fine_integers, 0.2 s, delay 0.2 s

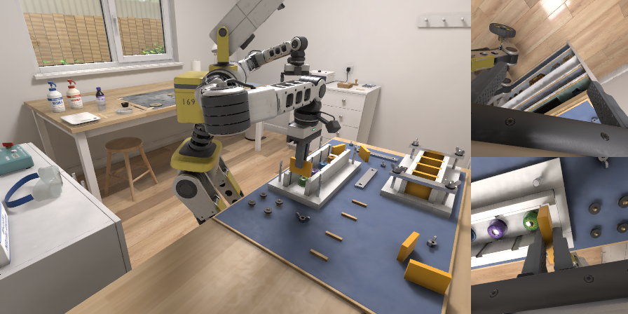R 310 -281 116, 0 1 -100, -57 -82 0, 11. L 330 350 200, 0 0 -100, 100 9 0, 110. Base. Camera 207 -981 452, -11 90 -42, 99 13 1
31044,-28052,11597,-29971,9283,89,1071,32984,35001,20004,-21156,-23195,19,11000,0,0,0

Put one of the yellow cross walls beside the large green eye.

31064,-28072,10984,-29968,9289,97,47,32998,35016,19998,-21155,-23196,18,11000,-1,3,1
